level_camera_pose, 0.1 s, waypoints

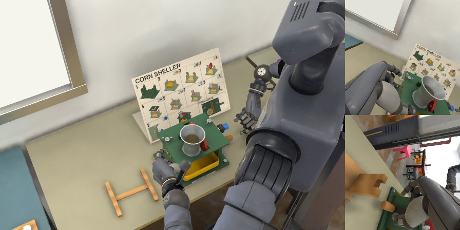R 275 1165 944, -62 77 -16, 25 0 -97, 31, tips 15 15 124, 15 79 125, 6 44 74, -10 40 66, -21 39 60. L 17 1030 699, 44 50 75, 86 1 -51, 54, tips 14 0 125, 15 -94 126, 6 -44 74, -10 -41 66, -21 -39 60. Base. Camera 2071, 1 76 65, 100 -1 0
R569791486438577484525500403031t500500500i500500500m500500500r500500500l500500500 L504757425544550575586501449054t500500500i500500500m500500500r500500500l500500500 B500500500

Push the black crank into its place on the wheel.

R572778487438577484525500403031r500500501l500500501 L504757425544550575586501449055 B500500501
